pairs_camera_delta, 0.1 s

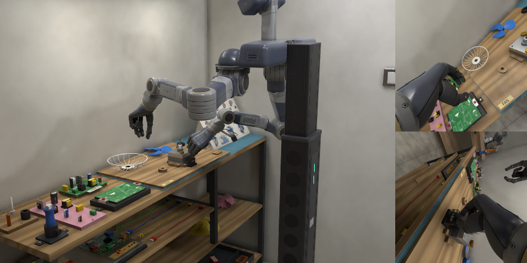R -25 111 1997, -49 72 50, -55 20 -81, 0, tips 14 40 123, 17 51 123, 6 44 66, -10 41 59, -21 41 53. L -212 12 1746, 1 97 25, 71 17 -69, 27, tips 15 -26 124, 24 -68 125, 6 -68 125, -10 -40 66, -22 -39 60. Base. Camera 1476, -2 -97 -24

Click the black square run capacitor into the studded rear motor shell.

R: position x=+1 y=-2 z=+1 rotation rx=+0.2 ry=+0.3 rz=-1.4 thumb thumb_x=+1 thumb_y=+0 thumb_z=+0 index index_x=-1 index_y=+5 index_z=+2 middle middle_x=+0 middle_y=+0 middle_z=+0 ring ring_x=+0 ring_y=+1 ring_z=+1 little little_x=+0 little_y=+0 little_z=+1 | L: position x=-1 y=+0 z=+0 rotation rx=-0.1 ry=+0.0 rz=+0.0 grip=+1 thumb thumb_x=+0 thumb_y=+0 thumb_z=+0 index index_x=+0 index_y=+1 index_z=+0 middle middle_x=+0 middle_y=+0 middle_z=+0 ring ring_x=+0 ring_y=-1 ring_z=-1 little little_x=+0 little_y=+0 little_z=+0 | base forward=+0 left=+0 turn_left=+0.0
